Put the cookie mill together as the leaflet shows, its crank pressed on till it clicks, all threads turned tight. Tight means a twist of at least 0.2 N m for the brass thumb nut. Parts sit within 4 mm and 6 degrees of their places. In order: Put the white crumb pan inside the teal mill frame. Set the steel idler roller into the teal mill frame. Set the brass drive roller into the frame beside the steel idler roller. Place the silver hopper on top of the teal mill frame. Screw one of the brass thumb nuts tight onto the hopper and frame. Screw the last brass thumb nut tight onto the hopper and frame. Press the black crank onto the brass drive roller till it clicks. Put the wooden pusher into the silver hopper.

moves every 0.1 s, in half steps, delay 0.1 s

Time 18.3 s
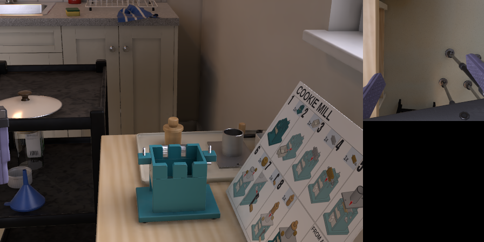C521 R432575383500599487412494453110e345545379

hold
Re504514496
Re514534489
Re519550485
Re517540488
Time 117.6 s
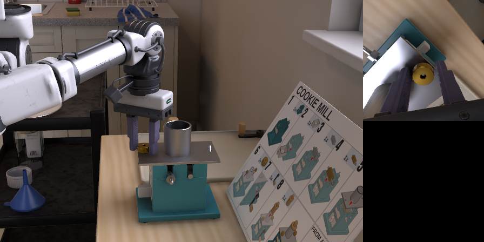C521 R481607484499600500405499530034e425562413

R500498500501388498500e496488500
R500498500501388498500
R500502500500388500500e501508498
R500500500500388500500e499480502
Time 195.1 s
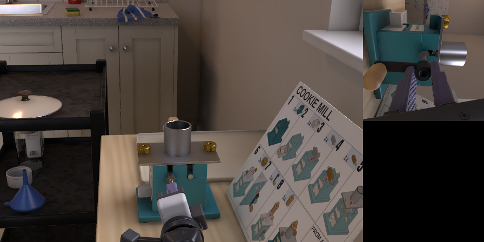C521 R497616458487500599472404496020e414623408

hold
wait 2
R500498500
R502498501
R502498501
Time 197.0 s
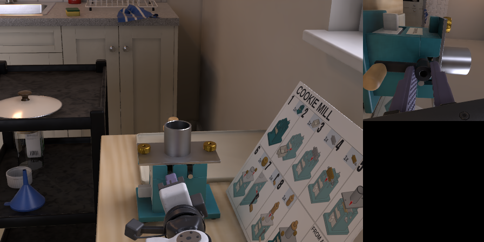C521 R497615466484499599472404495020e416624410

R497500514
R499500511
R499498506
R499498506
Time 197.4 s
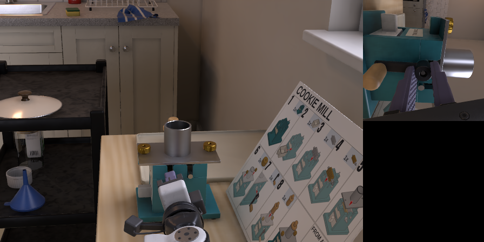C521 R496615469484499599472404495020e415625410

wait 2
R499498502
R500498500
R500498496
R502498492
R502498487
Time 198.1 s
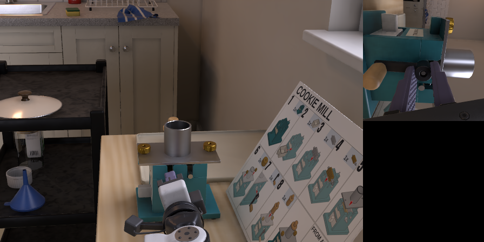C521 R496615469484500599472404495020e415625410

hold
R500498496
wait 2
R501498503
R498498508
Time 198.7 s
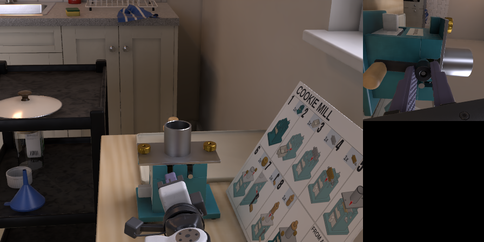C521 R497615467484500599472404495020e415625410

R498498508
hold
hold
R500498500503500499513
hold
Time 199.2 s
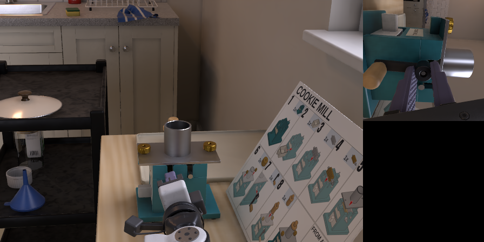C521 R496615468484500599472404495020e415625410

hold
hold
hold
hold
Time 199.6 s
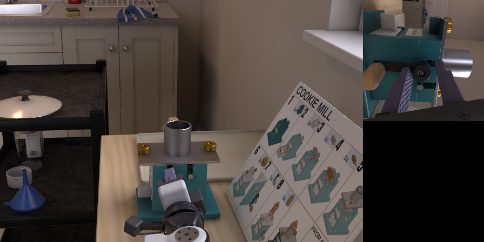C521 R496615468484499599471404494033e415626411

hold
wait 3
R500502500
hold
R499502502
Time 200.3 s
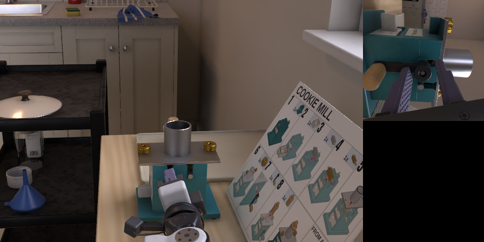C521 R496615468484499599471404494033e415626411

hold
hold
hold
R503500490e500492491
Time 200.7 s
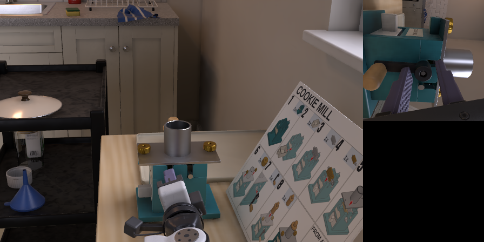C521 R496615468484499599471404494033e415626411

R504500479
R506490465498502499500
R507480459498502495500
R506466465500502487500
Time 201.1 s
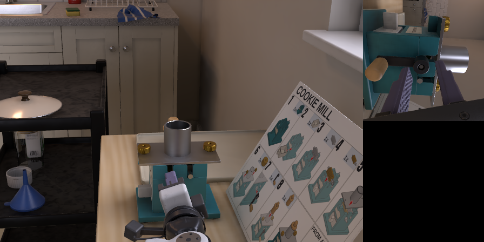C521 R497614463485499599470405495033e416624409

R505456478499504479500
R505454491498508472500e496488487
R504456502497508465500
R502462510497508462500
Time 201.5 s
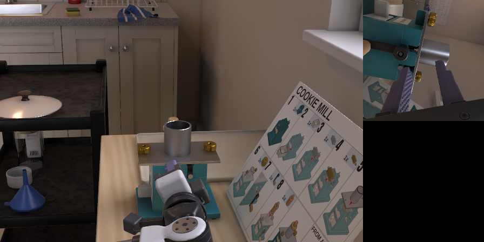C521 R498605459489503599454411497033e416621406

R502464514497508462500
R501464516497508462500
R501466521495506462500
R499470524495506462500e496502500
